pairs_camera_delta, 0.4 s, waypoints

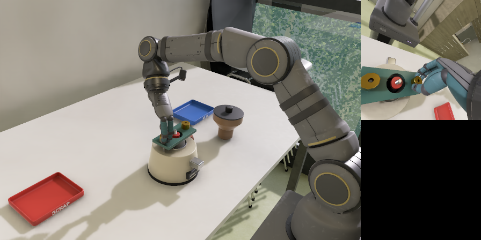R -41 40 846, -5 86 50, 22 50 -84, 16, tips 13 24 104, 20 52 105, 6 53 105. Base. Camera 1334, 6 -86 -50

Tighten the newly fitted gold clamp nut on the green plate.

position x=+0 y=-1 z=+0 rotation rx=-3.7 ry=+48.0 rz=+27.9 grip=-14 thumb thumb_x=+2 thumb_y=+17 thumb_z=-6 index index_x=-2 index_y=-8 index_z=-2 middle middle_x=-1 middle_y=-9 middle_z=-3 | base forward=+0 left=+0 turn_left=+0.0
